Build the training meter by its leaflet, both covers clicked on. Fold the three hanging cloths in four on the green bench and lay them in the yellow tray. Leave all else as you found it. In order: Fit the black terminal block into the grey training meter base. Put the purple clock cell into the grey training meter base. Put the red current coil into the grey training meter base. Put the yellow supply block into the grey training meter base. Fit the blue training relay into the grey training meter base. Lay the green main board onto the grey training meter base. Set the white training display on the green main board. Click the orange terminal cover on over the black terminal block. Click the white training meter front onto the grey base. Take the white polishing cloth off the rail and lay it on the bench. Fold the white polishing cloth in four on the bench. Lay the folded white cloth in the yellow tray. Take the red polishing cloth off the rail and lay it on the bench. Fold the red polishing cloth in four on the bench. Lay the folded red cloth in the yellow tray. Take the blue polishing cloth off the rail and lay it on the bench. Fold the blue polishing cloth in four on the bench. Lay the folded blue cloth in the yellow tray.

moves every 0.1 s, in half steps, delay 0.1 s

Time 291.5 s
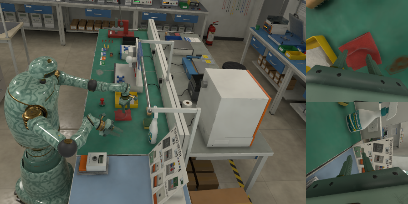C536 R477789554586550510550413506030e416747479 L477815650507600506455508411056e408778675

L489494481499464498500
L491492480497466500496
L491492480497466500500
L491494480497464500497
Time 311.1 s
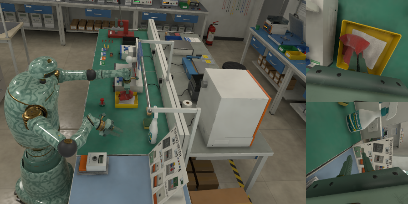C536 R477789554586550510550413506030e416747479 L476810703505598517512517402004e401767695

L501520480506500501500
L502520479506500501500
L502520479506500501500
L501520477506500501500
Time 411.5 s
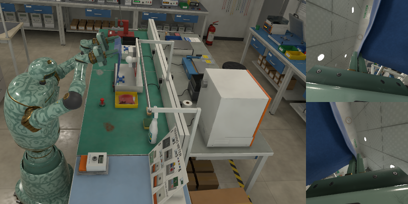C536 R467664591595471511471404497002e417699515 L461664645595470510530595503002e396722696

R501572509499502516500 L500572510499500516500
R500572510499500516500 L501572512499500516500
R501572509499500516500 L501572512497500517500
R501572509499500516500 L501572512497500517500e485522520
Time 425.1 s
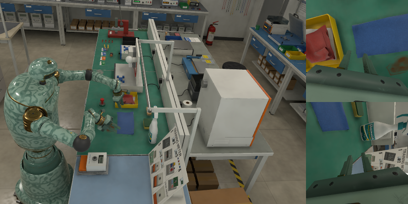C536 R471798572580559509559419506027e428755495 L468812658521598506473512404036e398767696

R516472442501500492500 L526506501484472509500
R517472441501500492500 L527508503484472509500
R517474441501500492500 L526510501485472510500
R516476442500500493500 L526508501485474510500
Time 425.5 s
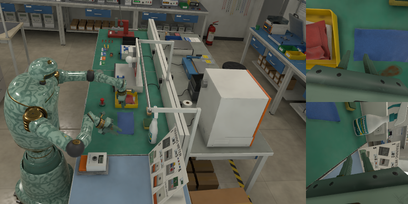C536 R475793560583554510554416506030e422753483 L473813658512599498493499400039e402767692

R514480454500500493500e471486462 L520506501489478508500
R510484469 L516504501492484506503
R504490485500500497500
hold
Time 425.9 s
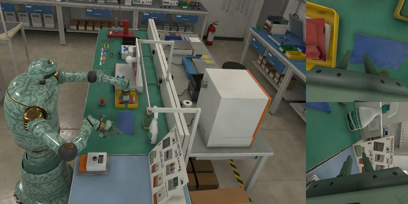C536 R478789551586550510550414506030e416751475 L478815658506599491510490401042e406766686

hold
hold
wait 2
L500506500
L499514498
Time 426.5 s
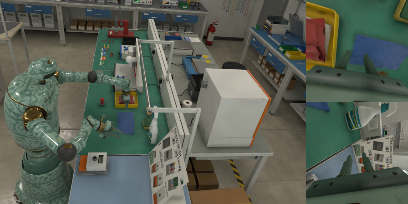C536 R478789550586550510550414505030e416751474 L478815658506599491510490401042e406766686

L499522498
L499528498499500498500
L498530497
L498528497
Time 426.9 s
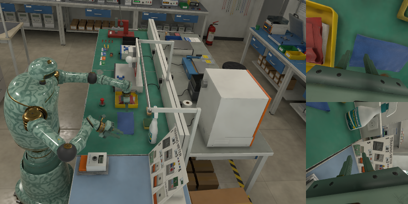C536 R478789550586550510550414505030e416751474 L478819658506599490511490401042e405768686

L498524497
L499516498
L500506500
hold
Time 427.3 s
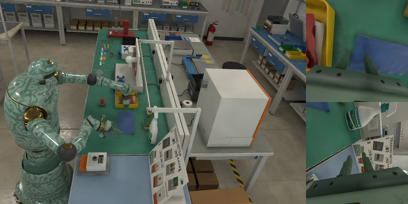C536 R478789550586550510550414505030e416751474 L478825657507599490511489401042e405771685

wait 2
L497502500
L497506500
L500508500
L500508500
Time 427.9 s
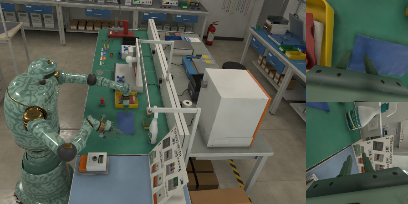C536 R478789550586550510550414505030e416751474 L478826658507599490511489401042e405771685

L500508500
L498508501
L497508500
L500498500
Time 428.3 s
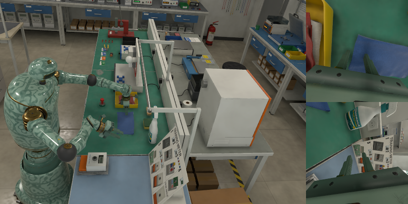C536 R478789550586550510550414505030e416751474 L478827658507599490511489401042e405772684

hold
hold
L497500500
hold
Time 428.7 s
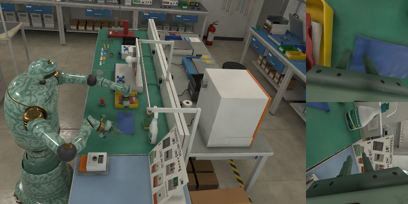C536 R478789550586550510550414505030e416751474 L478827658507599490511490401042e405772684

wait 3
L497502500
L497504500
L497504500500500500495
hold
L499504498
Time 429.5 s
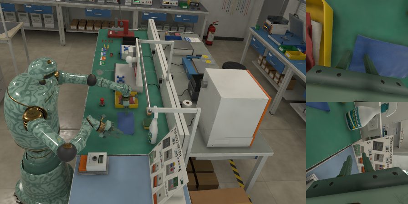C536 R478789550586550510550414505030e416751474 L478827658507599491510490401037e405772685

hold
L499504498498500501495
hold
L499504498500500500495
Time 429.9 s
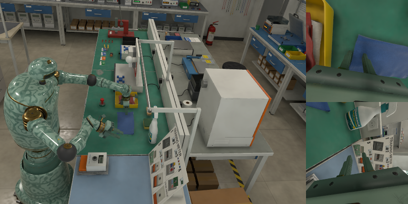C536 R478789550586550510550414505030e416751474 L478827658506599491510490401032e405772684

hold
L499502498500500500496
hold
L500504497
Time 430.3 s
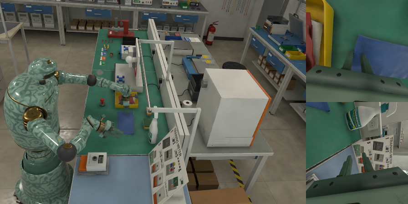C536 R478789550586550510550414505030e416751474 L478828658506599491510491401023e405772684

L500504497497500500500
L500504497497500500497
L499504498497500500509
L500504497500500500497
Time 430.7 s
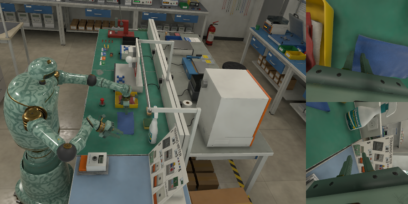C536 R478788550586550510550413505030e416751474 L478828658506599491510490401021e405772684

hold
L500502497
hold
L499504498499500498495
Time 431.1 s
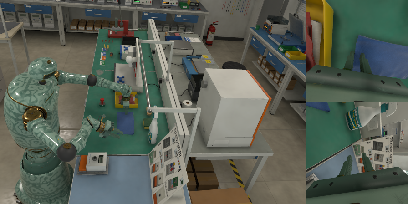C536 R478789550586550510550414505030e416751474 L478828658506599491511491401018e405772684

hold
hold
hold
L499504498498500501495
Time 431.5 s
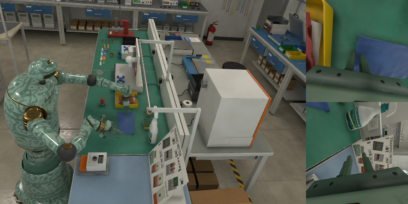C536 R478789550586550510550414505030e416751474 L478828658507599491510490401014e405772684

hold
L499504498500500500495
L499504498500500500495
L498506501
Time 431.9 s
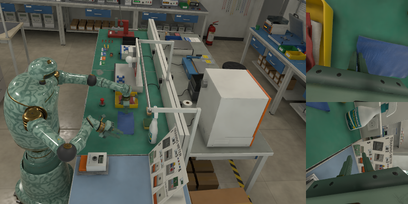C536 R478788550586550510550413505030e416751474 L478827657507599490510490401004e405772684

L498506501
hold
L498506501500500500490
hold
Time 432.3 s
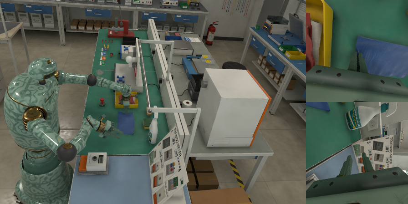C536 R478789550586550510550414505030e416751474 L478827657507599490510489401002e405772684

hold
L497504502
L498502501
L498500501
L500496500
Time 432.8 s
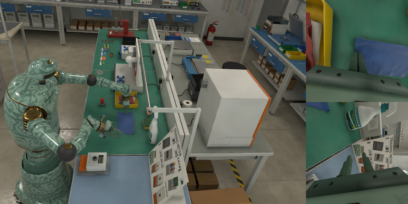C536 R478789550586550510550414505030e416751474 L478827657507599490510489401002e405772684

L501496502503500500510
L500496503501500502506
L498496504500500500503
L497496507
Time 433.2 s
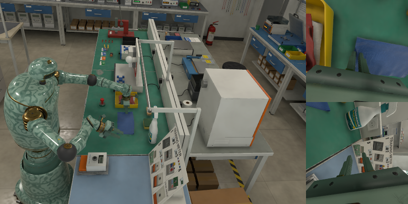C536 R478789550586550510550414505030e416751474 L478826658506599490510490401006e405771684

L497498507500500500505
L499498506500500500500
L499498506
L497498507
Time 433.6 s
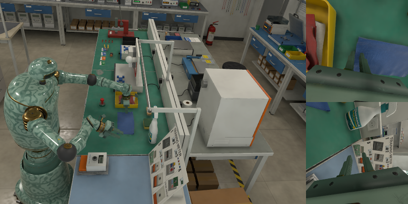C536 R478789550586550510550414505030e416751474 L478826659506599490510490401015e405771685

L499498508
L499496508
L499494508500500500503
L497494510
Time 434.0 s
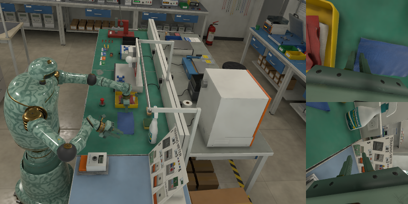C536 R478789550586550510550414505030e416751474 L478825661506599490510490401016e404771686

L497492510500500500505
L498476501
L499460491500500500504
L500458476503500500500
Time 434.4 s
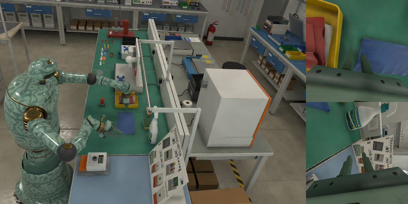C536 R478789550586550510550414505030e416751474 L478823662506599490510490401023e404770687

L499468461504500502503
L501476453505500504500
L501480450505500504503
L503482449504500502500
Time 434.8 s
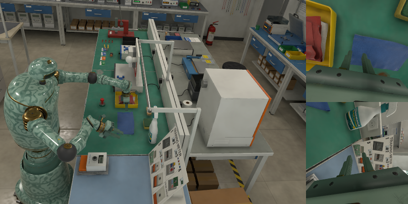C536 R478789550586550510550414505030e416751474 L478816655505600493511492401030e407766684

L503482449504500502503
L501486450504500502500
L501488450505500504503
L502494447
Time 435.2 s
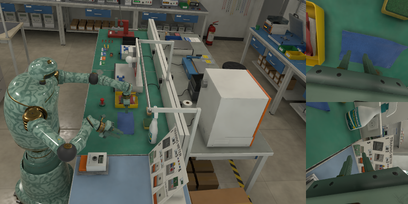C536 R478789550586550510550414505030e416751474 L479813644503600496511496401036e411764678

L503498446504500502503
L505504448504500499500
L504504450504500499500
L501504470
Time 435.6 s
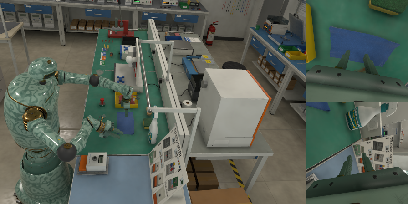C536 R478789550586550510550414505030e416751474 L480812633502600499511499401042e415763669

L499500488
hold
hold
L498506501
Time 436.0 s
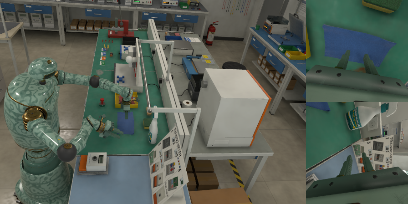C536 R478789550586550510550414505030e416751474 L480813629502600500511500401042e416763666

L498516501
L498526501
L497532500500502500500
L496534498
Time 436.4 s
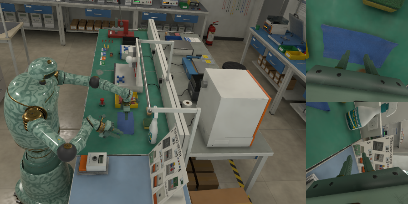C536 R478789550586550510550414505030e416751474 L480817629502600500511500401042e415765665

L496534498
L497526500500502500500
L497518500
L499510498
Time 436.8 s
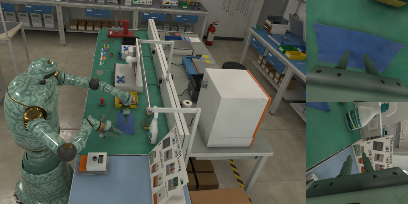C536 R478789550586550510550414505030e416751474 L479823629501600500509500400042e415768665

hold
hold
hold
L498500501
L498504501
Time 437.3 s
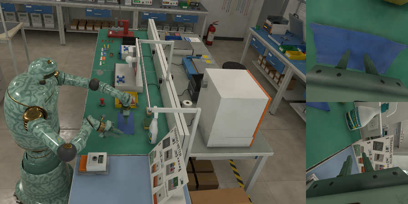C536 R478789550586550510550414505030e416751474 L479825629501600500509500400042e415769664

L498508501
L500508500
L499508498
L499508498
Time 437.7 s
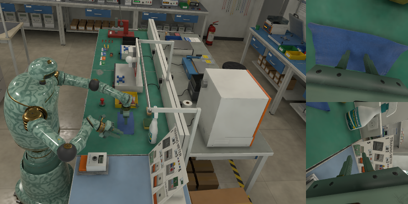C536 R478789550586550510550414505030e416751474 L479826629501600500509500400042e414769664

L498510501
L498510501
hold
L498498501
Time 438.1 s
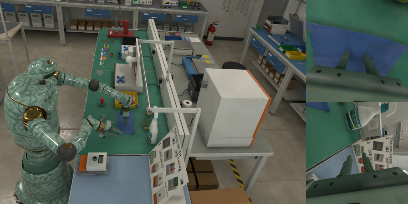C536 R478788550586550510550413505030e416751474 L479828629502600500509500400042e414770664

hold
hold
hold
L500500500
L500500500
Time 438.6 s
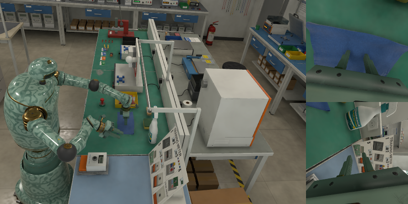C536 R478789550586550510550414505030e416751474 L479827629501600500509500400042e414770664

L498500501
L498504501
hold
L498506501
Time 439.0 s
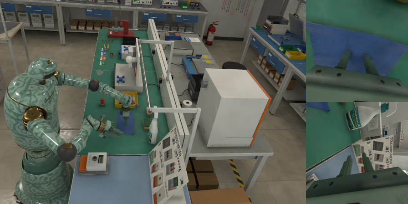C536 R478788550586550510550414505030e416751474 L479828629501600500509500400042e414770664

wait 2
L500506500501500502495
hold
L498506501
hold
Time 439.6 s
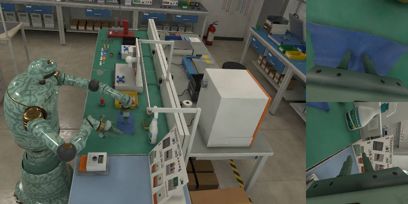C536 R478789550586550510550414505030e416751474 L479828629501600500509500400037e414770663

L498506501500500500496
hold
hold
hold
L498506501500498500496
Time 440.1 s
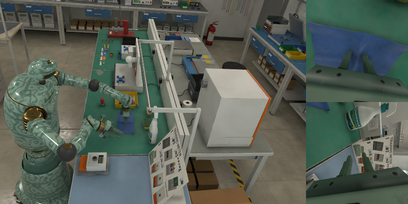C536 R478789550586550510550414505030e416751474 L479828629501600500509500400034e414770663

hold
hold
hold
L498508501501500502495
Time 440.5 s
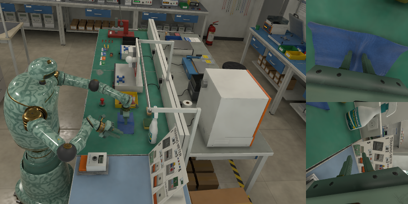C536 R478789550586550510550414505030e416751474 L479828629501600500510499400030e414770664

hold
L498506501
hold
L498506501502500499496
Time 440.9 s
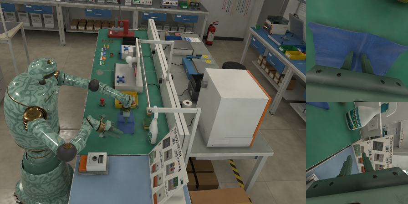C536 R478789550586550510550414505030e416751474 L479828629501600500510500400026e414770663

hold
hold
hold
L500508503500500500495
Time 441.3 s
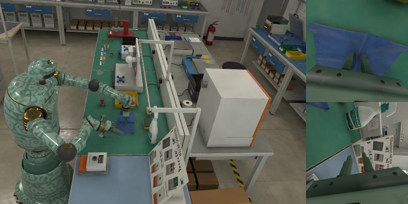C536 R478789550586550510550414505030e416751474 L479828629501600500510500400022e414770663

hold
L500506503
L500506503501500502500
L498506501501500502496
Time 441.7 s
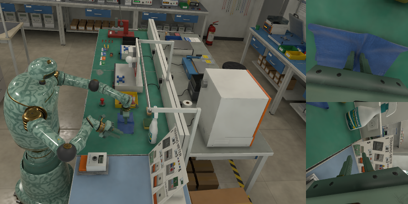C536 R478788550586550510550414505030e416751474 L479828629501600500510500400017e414770663

hold
hold
hold
L498506501500500500496
hold
